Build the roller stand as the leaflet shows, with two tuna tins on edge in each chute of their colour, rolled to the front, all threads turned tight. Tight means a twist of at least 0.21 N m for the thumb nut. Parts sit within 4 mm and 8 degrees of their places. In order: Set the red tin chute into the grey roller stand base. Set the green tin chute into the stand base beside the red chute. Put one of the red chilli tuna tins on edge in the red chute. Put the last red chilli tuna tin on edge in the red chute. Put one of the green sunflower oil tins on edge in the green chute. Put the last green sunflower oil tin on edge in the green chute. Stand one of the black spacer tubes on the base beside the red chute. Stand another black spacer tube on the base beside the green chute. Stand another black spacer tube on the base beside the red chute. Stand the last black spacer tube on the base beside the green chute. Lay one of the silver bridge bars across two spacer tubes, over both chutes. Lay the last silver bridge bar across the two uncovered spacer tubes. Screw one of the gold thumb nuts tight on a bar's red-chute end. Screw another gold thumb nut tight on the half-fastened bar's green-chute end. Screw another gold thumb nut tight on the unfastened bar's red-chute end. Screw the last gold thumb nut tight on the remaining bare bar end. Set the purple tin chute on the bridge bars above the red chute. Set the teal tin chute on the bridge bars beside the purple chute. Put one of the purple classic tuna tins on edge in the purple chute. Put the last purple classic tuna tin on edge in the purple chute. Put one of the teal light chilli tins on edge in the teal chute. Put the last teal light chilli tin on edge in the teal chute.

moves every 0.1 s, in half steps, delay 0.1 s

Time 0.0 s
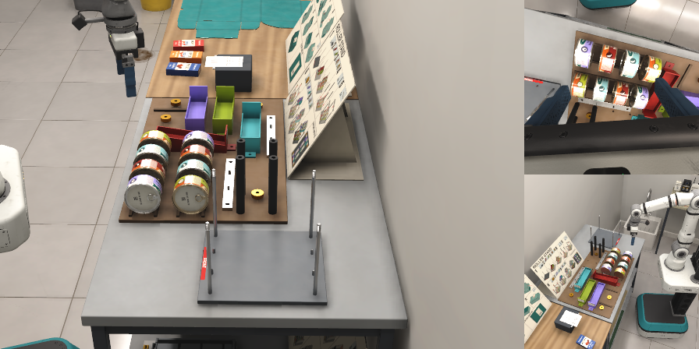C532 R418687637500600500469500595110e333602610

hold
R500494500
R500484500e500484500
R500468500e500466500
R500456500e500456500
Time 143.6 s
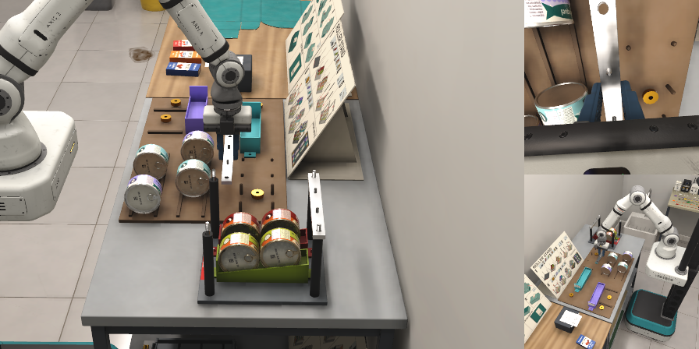C532 R474733644500600500600500499023e416601627

R496408450
R493422432
R492434416
R491446406
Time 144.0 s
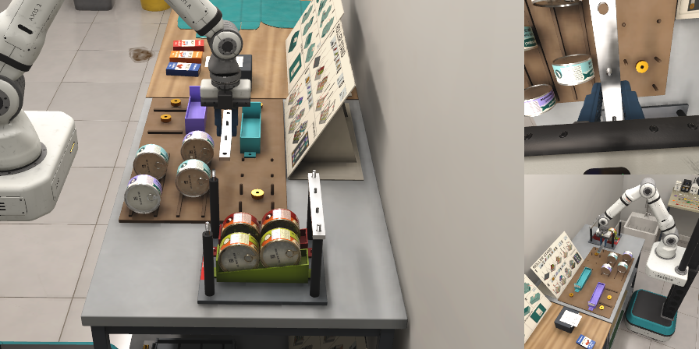C532 R472715631500600500600500499023e405592618

R493456402
R493466400
R491472396
R489480395
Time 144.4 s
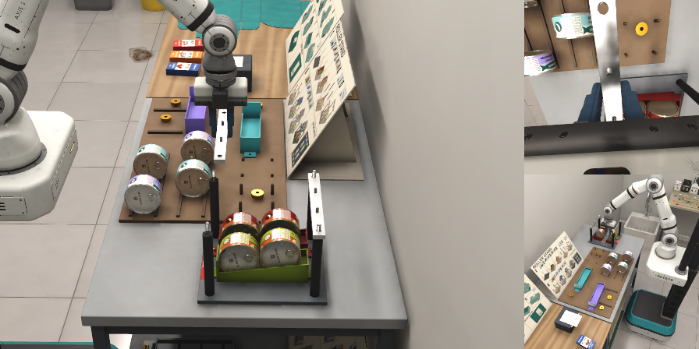C532 R471706610500600501600500499023e399588609

R490488392
R492498392500502500500
R491504394
R491506398
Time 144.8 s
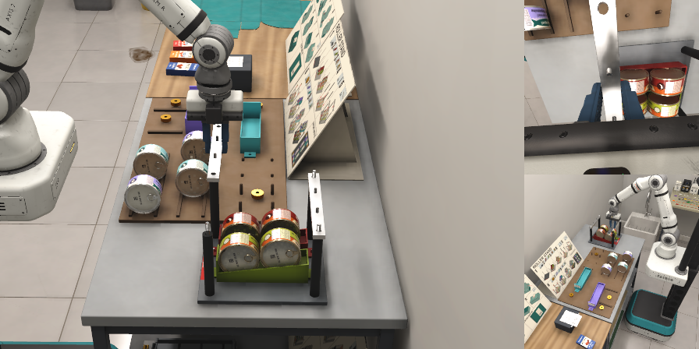C532 R469704587500600501600500498023e398589600

R492508408
R493516434
R497526462
R499528484
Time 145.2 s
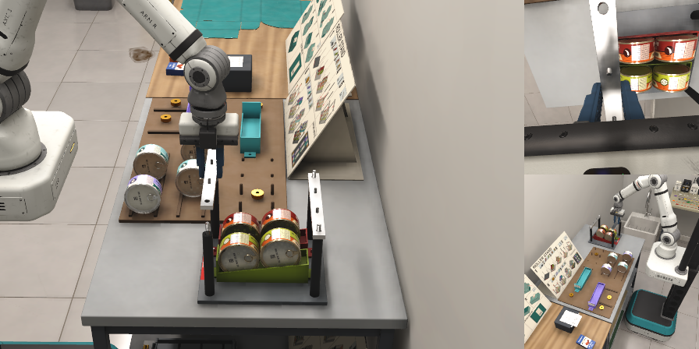C532 R468707570500600501600500498023e400591594

R500522496
R500514500
R500508502
hold
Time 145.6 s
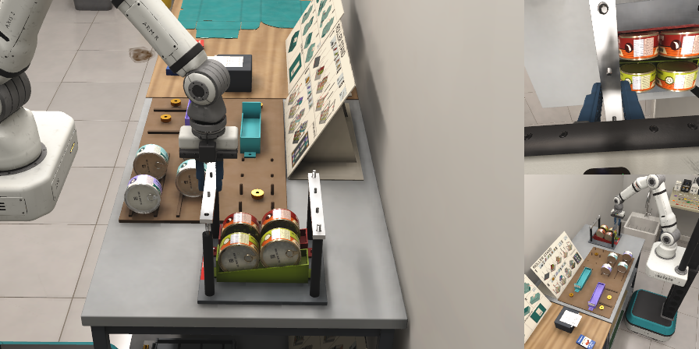C532 R468711569500600501600500498023e402592593

R500500500
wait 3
R498500500
R498502502
R498506502
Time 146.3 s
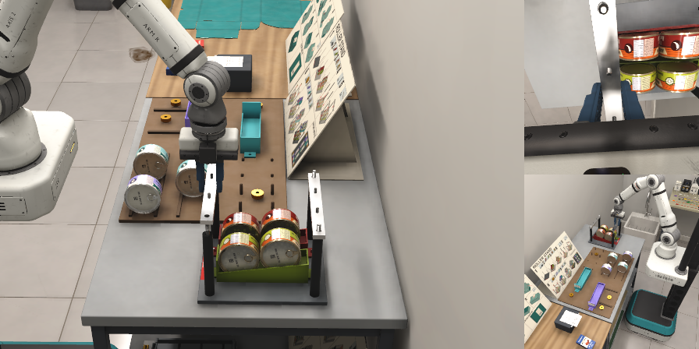C532 R468712569500600501600500498023e403592593

R498508500
R500510500
R500510500
R500510500
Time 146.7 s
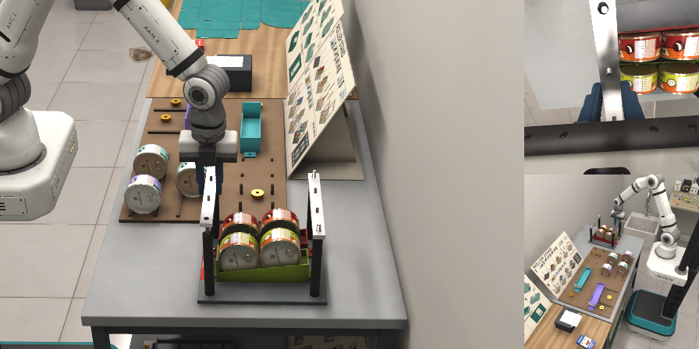C532 R468714569500600501600500498023e404593592

R500510500
R498510500
R498508500
R498508500
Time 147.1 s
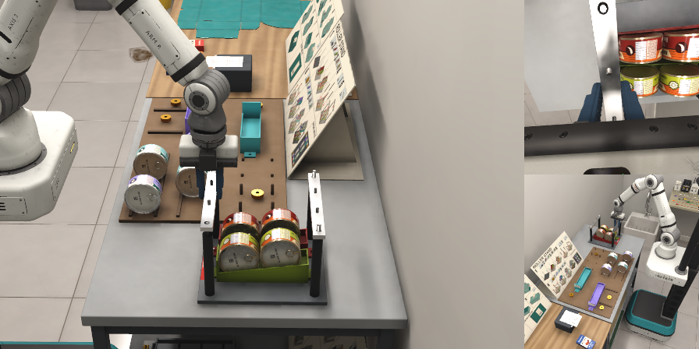C532 R468716569500600501600500499023e405594592

R500510500
R500510500
R500498500
hold
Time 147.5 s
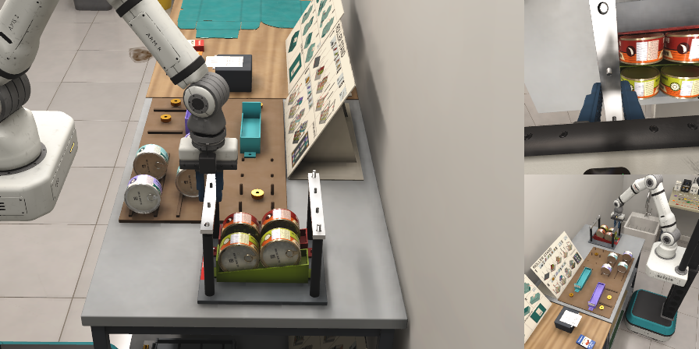C532 R467717569500600501600500499023e405594592

hold
hold
hold
hold
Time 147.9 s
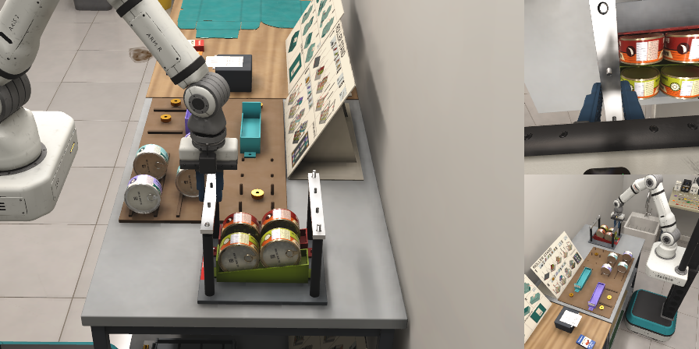C532 R468717569500600501600500498023e405594591

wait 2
R500500500
R500504500
R500506500
R500510500
R500512500
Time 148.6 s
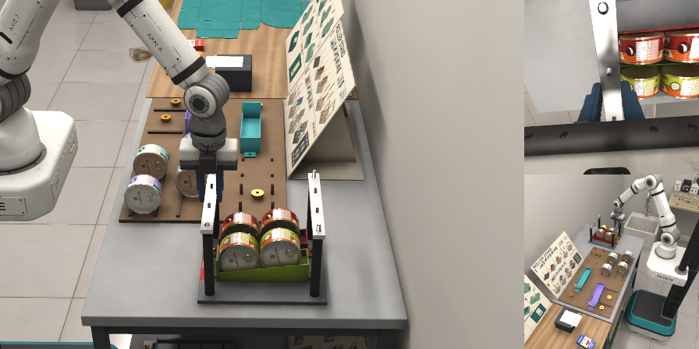C532 R468718569500600500600500498024e406595591

R498512500
R500500500500500500500
hold
R500500500502500500500
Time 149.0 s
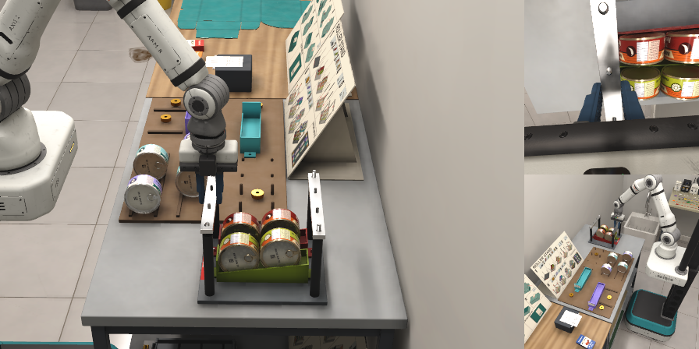C532 R468719569500600500600500498023e406595591

hold
hold
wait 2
R500496500
R500496500502500500500
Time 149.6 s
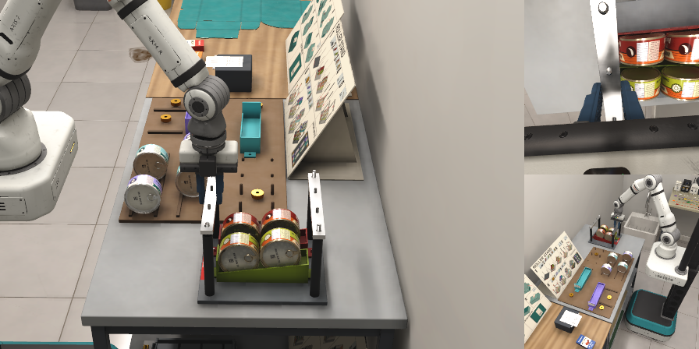C532 R468719569500600501600500499023e406595591

R500500500
R498506498
R498508498
R500506500
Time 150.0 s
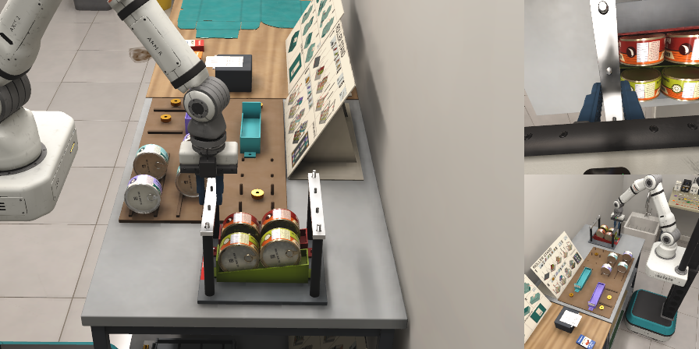C532 R468719569500600502600500499023e407595590

hold
hold
R500502500498500500515
hold
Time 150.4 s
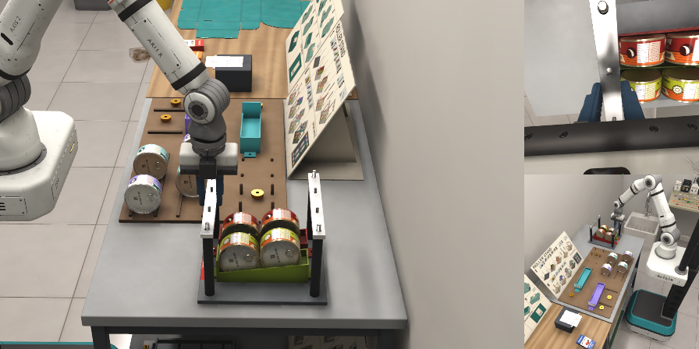C532 R468720569500600503600500499025e407595590

hold
hold
hold
hold
R500478502
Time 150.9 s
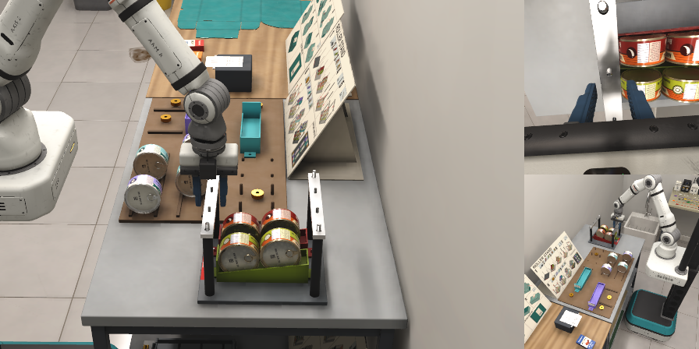C532 R468720569500600502600500499038e407595591

R501460508500498500500
R502464530500488500500
R506478554500478500512
R511482577500472500500
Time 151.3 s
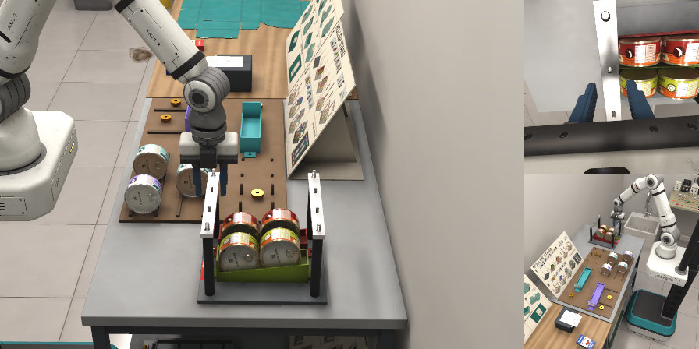C532 R468714573500600502600500505038e403592595

R514480591500466500500
R515478597500462500500
R513480597500462500500
R513480595500462500500
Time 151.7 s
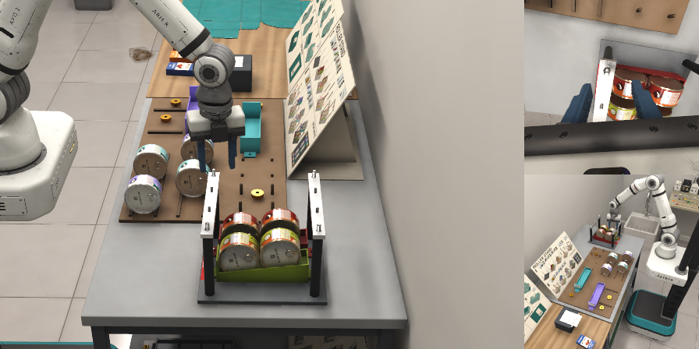C532 R471709595500600501594500534050e402590604

R515480595500464500500
R515480597502464500500
R515482597502462500500
R513484597502462500500
